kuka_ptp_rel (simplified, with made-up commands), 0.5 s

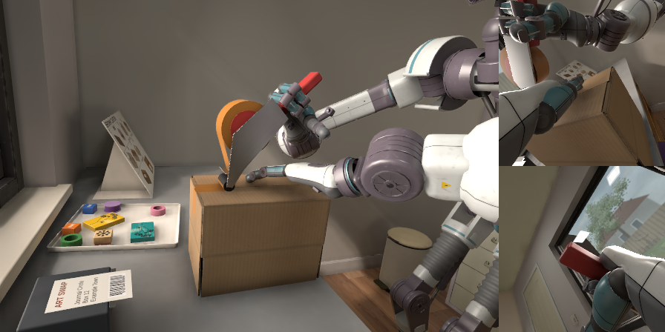R joints 76 41 -69 111 92 25 28, 706 80 1160, 13 99 8, 79 -16 60, 31, tips 0 -3 151, 31 48 86, 9 51 81. L joints 93 54 -84 104 105 -26 -35, 717 76 929, 16 -36 -92, -38 84 -39, 28, tips 70 -129 92, 37 -174 123, 7 -179 136. Torso joints 466. Base. Camera 997 587 1177, -33 -91 -25, -94 32 7

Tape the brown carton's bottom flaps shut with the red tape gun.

R: PTP_REL {A1 -0.05, A2 0.03, A3 -0.10, A4 -0.20, A5 -0.45, A6 0.09, A7 0.52}
R: GRIP(33.0)
L: PTP_REL {A1 4.39, A2 4.13, A3 -1.11, A4 -0.94, A5 1.53, A6 -9.60, A7 -0.64}
L: GRIP(34.6)
L: SET_thumb({thumb_x 1.1, thumb_y 0.1, thumb_z 0.0})
L: SET_index({index_x -0.1, index_y -1.4, index_z -1.7})
L: SET_middle({middle_x -1.3, middle_y -12.7, middle_z -12.3})
